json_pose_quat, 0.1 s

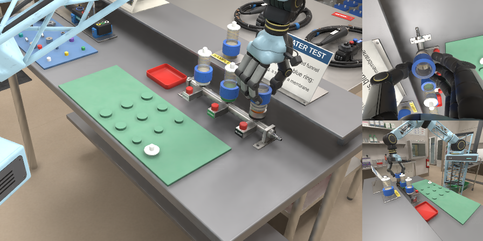R 754 -405 1001, -2 4 -100, -78 63 4, 52, tips 0 -36 176, 30 29 177, 0 39 178, -30 29 178. Camera -231 -595 1626, 73 32 -60, 42 -91 4
{"arm": {"position": [0.754, -0.405, 1.001], "rotation": [0.002, 0.432, -0.902, -0.021], "gripper": 0.052, "thumb": [0.000, -0.036, 0.176], "index": [0.030, 0.029, 0.177], "middle": [0.000, 0.039, 0.178], "ring": [-0.030, 0.029, 0.178]}}

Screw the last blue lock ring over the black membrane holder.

{"arm": {"position": [0.754, -0.406, 0.975], "rotation": [0.004, 0.492, -0.871, -0.021], "gripper": 0.036, "thumb": [0.000, -0.028, 0.175], "middle": [0.000, 0.026, 0.177]}}
